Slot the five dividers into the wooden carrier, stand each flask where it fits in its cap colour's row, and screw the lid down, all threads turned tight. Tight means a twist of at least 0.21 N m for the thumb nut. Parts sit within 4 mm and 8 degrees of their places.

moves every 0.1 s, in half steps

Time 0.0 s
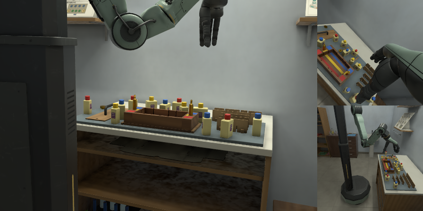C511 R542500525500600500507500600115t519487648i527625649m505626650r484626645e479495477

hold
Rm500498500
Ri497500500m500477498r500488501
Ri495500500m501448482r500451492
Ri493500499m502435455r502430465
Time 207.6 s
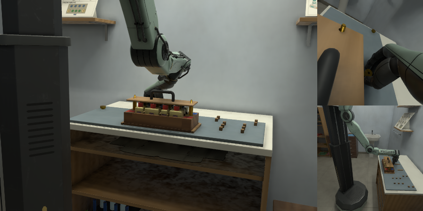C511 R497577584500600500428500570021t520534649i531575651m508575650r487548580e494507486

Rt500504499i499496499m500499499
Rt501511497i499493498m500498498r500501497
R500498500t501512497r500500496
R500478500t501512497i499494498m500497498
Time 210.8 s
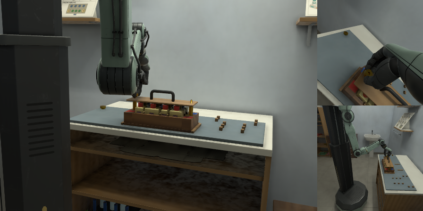C511 R478551561500600500517500599019t518536649i531573650m508574649r487552568e476523450

R498500501500538500500
R498500501499526498500t504516495m500494498
R498500501499514498500
hold
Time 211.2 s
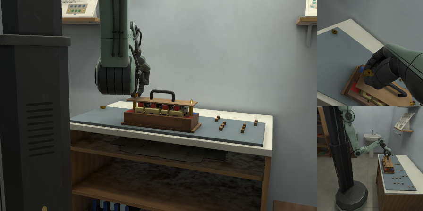C511 R478551561500600500534500594018t518536648i531573650m508574649r487552568e474523450

R498500501500500500500
hold
Rt503512497i499493498m500495498
Rt501504499i500498499m500498499
Rt500499500i500501500m500501500
hold
Ri500501500m500501500
Rt500499500i500501500m500501500
Rt501497500i500503500m500503500
R500500500t501493500i500508500m500508500r500498503
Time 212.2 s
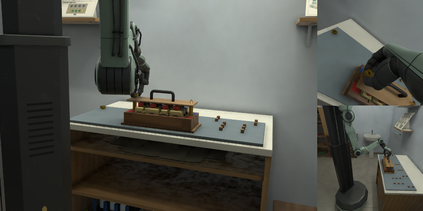C511 R478551561500600500534500594024t518533648i531576650m508577650r487552568e474523450

Rt501491500i500511500m500512500r500497507
R502500499t501490500i500512500m500511500r500497508
Rt501494500r500498507
Rt501498500r500499505
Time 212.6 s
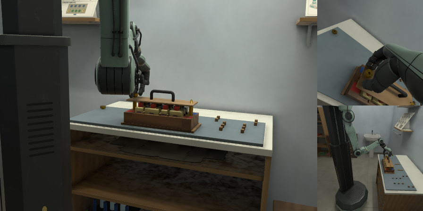C511 R478551561500600500534500594047t519523648i531589650m508589650r487549576e474523450

Ri500501500
Rr500500502
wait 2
R501500502
R503500510
